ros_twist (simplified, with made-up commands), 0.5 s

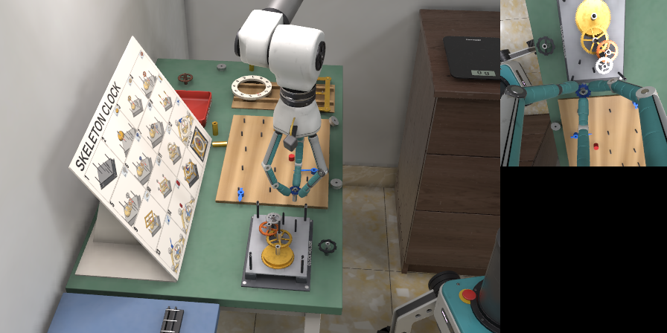R 563 24 107, 0 0 -100, 65 -76 0, 17, tips 0 -15 199, 13 7 199, -13 7 199. Base. Camera 770 931 946, -10 -76 -65, -99 15 -2

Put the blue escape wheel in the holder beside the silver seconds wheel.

twist: {linear: {x: 0.033, y: 0.013, z: -0.014}, angular: {x: -0.01, y: 0.01, z: 1.48}}
gripper: {position: 0.013}
thumb: {thumb_x: 0.000, thumb_y: 0.000, thumb_z: 0.000}
index: {index_x: 0.000, index_y: 0.000, index_z: 0.000}
middle: {middle_x: 0.000, middle_y: 0.000, middle_z: 0.000}
cmd_vel: {linear: {x: 0.000, y: 0.000}, angular: {z: 0.000}}
